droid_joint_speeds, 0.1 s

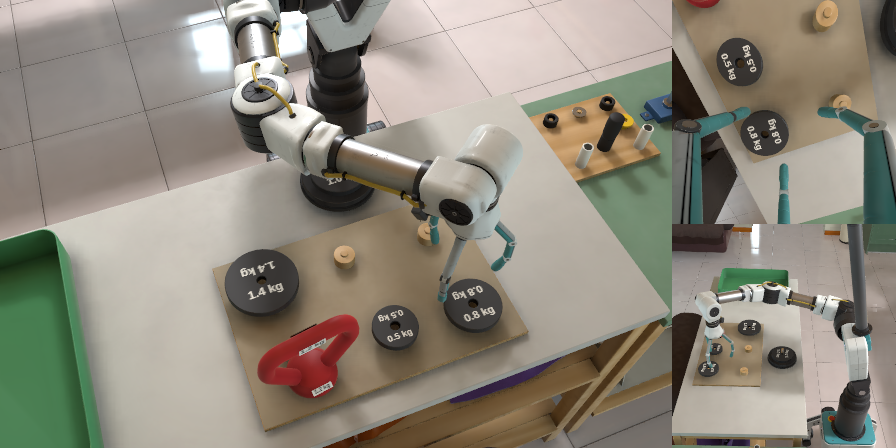R joints 111 17 -84 55 -89 102 87, 718 -48 107, -2 0 -100, -65 76 2, 115, tips 0 -64 200, 56 32 200, -55 32 199. Torso joints 178. Base. Camera 1212 -444 1112, -53 19 -82, 35 94 -1

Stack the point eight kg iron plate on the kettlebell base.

[-0.09, -0.19, -0.04, -0.42, -0.06, -0.12, -0.24, 0.34, 0.000, 0.000, 0.000, 0.000, 0.000, 0.000, 0.000, 0.000, 0.000, 0.000, 0.000, 0.000, 0.00]
